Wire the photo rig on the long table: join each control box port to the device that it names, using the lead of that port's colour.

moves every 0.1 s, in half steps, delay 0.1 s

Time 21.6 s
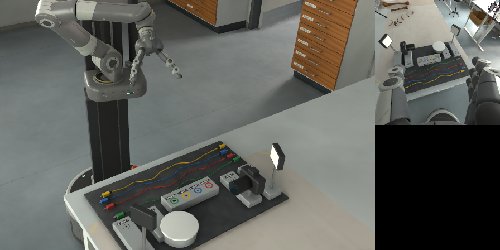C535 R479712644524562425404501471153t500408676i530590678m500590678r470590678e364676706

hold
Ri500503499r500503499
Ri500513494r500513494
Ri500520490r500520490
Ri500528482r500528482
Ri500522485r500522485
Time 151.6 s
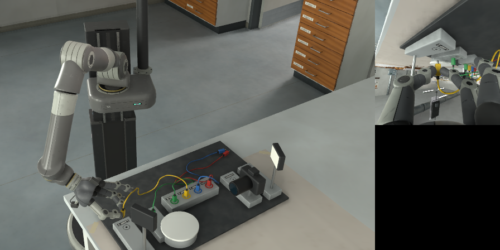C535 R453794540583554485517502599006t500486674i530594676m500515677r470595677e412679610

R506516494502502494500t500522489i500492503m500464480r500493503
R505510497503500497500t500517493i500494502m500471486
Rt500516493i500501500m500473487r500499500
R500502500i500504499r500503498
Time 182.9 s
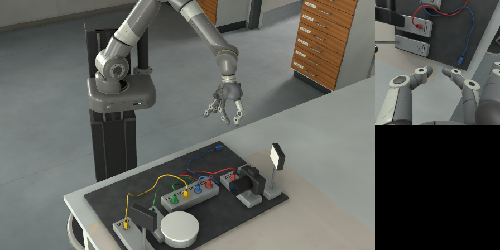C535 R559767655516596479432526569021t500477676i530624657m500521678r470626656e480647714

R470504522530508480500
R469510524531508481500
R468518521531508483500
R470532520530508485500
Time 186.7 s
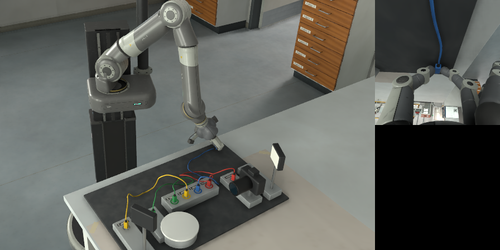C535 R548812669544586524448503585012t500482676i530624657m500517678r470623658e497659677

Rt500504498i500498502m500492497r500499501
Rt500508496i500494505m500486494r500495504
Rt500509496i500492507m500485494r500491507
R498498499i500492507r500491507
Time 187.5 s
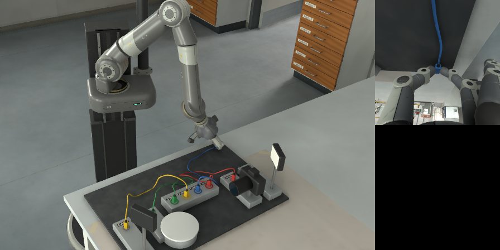C535 R548810669544586524448503585009t500483675i530612668m500515678r470609669e495658678

R497476501i500499500r500494504
R499480502i500501499
R499484502i500501499m500494498r500497501
Ri500497501r500500499
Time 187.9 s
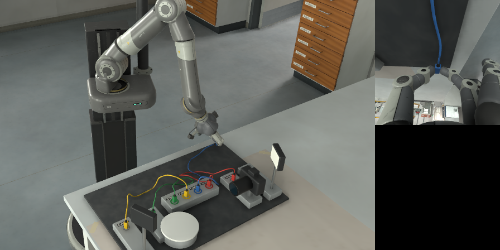C535 R548805669544587524448503585010t500483676i530609669m500516678r470603673e492654679

hold
R500500500i500496502r500501500
Ri500496502
R500498500498498499500t500505498m500493497r500499501
R503486497493498502500t500506498i500494503m500491497r500496502
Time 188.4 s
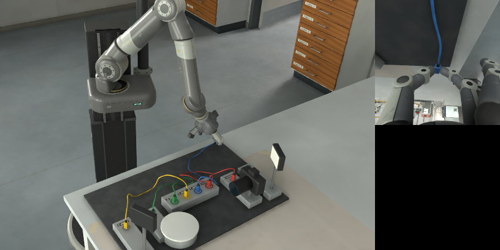C535 R548805669544587524448503585010t500483676i530605671m500516678r470603672e491653679

R507470492488498505500i500494503
R512454489483496507500t500507497i500494503m500490496r500496502e469468538
R516446484478494510500t500506498m500491497r500496502e466468552
R519450481475492513500t500508497i500497502m500489496r500496502e477478564
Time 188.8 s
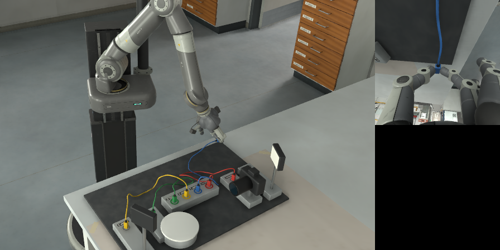C535 R550799667541589517446509584009t500483676i530598674m500515678r470600674e486649684

R524460478472490516500t500510496m500485494
R526472477471490518500t500511496m500483493r500498501
R526482477471492518500t500512495m500481492
R524488476469492517500t500514494i500499500m500479491r500498500
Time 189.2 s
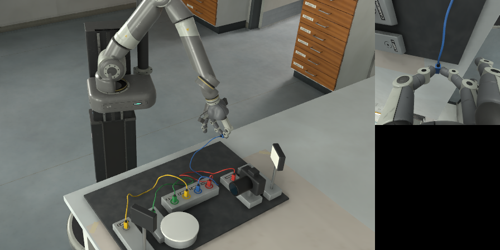C535 R554790662530595502438518576009t500483675i530596676m500515678r470596676e484647698

R526492477469490517500
R526496477471490518500
R527498475470492520500
R527498475470492520500
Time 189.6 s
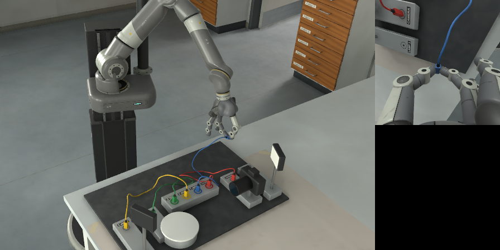C535 R560787657518597482430525567008t500484675i530594676m500515678r470594676e490655715

R526498477472490520500e533560555
R527500475472490520500e533556536
R526500473472492520500e534554526
R527498475474492523500e534554519
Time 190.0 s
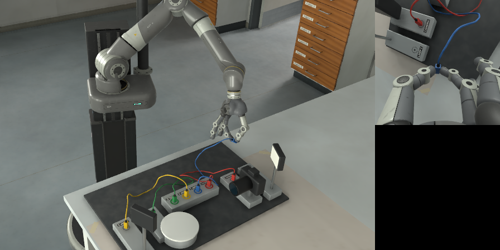C535 R566787651505593463421527555008t500484675i530595676m500515678r470594676e498667727

R527500475476492524500e536562518
R528500471476492524500e537568516
R528500471476494524500
R528502471477494524500
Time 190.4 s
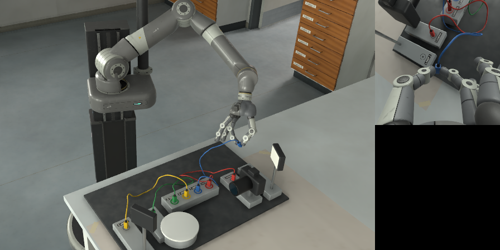C535 R572786644492584446414521546008t500484675i530595676m500515678r470594676e506681730

R528504471479492525500e535580503
R529508469479494527500e533594502
R528512467477494526500e536602493
R526526466479494525500e530600485
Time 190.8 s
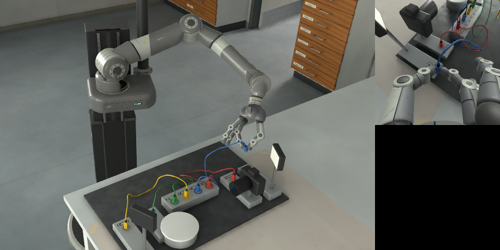C535 R578787637479571432408510539008t500484675i530595676m500515678r470594676e514699731

R521538467482494524500e528608478
R514540471485496520500e521596475
R509540478489498513500e512572476
R506532483493498508500t500510496i500499500m500486494r500500501
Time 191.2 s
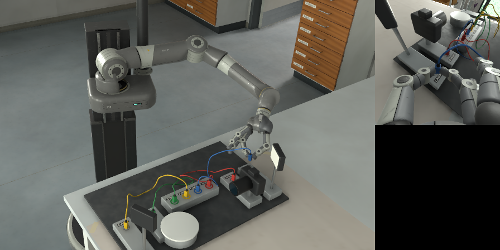C535 R582794630470556423406498535008t500484675i530595676m500515678r470594676e520721725

R502522488494498506500t500506498m500492497r500499501e504542489
R502514494r500499501e501528496
R503508497499500502500
R501502496i500501500
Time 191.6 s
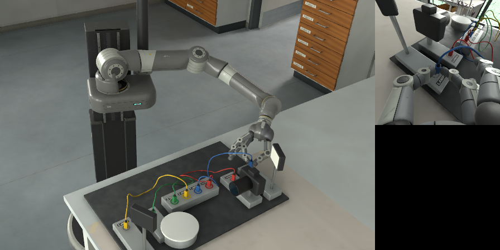C535 R584799628468550420406494534009t500483675i530593676m500515678r470594677e521731722

R499502497t500506498m500490496r500501500
hold
hold
R500500500
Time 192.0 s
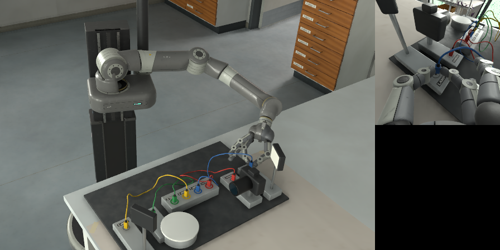C535 R584800627467550420406494534009t500483676i530595676m500515678r470595677e522731721

hold
Rt500507497m500489496r500500499
R501504498t500509497m500486495
R501510496497500501500m500486494
R501510496
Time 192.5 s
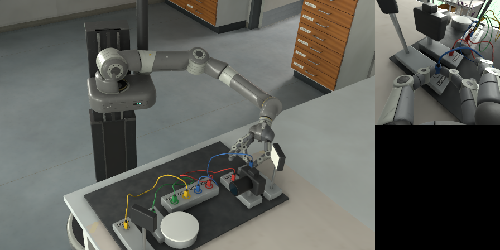C535 R584800627467550420406494534009t500483676i530595676m500515678r470594676e522732721

R501506498t500509496m500486494
R500504500
R498504499
R498506499
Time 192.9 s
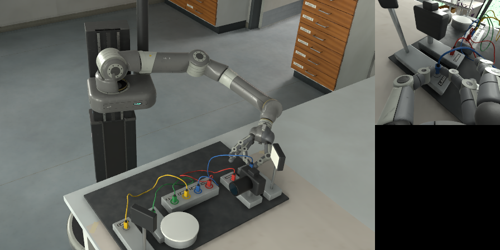C535 R584802627467549419406494534009t500483676i530595676m500515678r470595676e522734719

R500506500
R500506500t500510496m500484493
R498508499t500512495m500481492
Rt500514494m500478490
